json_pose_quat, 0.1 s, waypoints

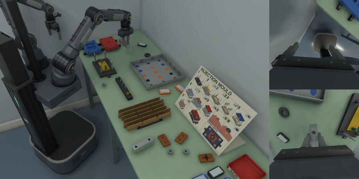R 621 -231 136, 0 0 -100, -96 27 0, 26. L 331 260 160, 0 0 -100, 0 -100 0, 110. Base. Camera -581 -1229 1058, 59 45 -67, 60 -80 0
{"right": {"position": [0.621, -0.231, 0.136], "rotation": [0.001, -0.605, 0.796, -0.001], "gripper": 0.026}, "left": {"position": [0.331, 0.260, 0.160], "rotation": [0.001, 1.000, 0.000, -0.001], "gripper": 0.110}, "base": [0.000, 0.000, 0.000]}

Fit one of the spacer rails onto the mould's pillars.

{"right": {"position": [0.582, -0.237, 0.157], "rotation": [0.001, -0.692, 0.722, 0.001], "gripper": 0.000}, "left": {"position": [0.330, 0.259, 0.160], "rotation": [0.000, 1.000, 0.000, 0.000]}}
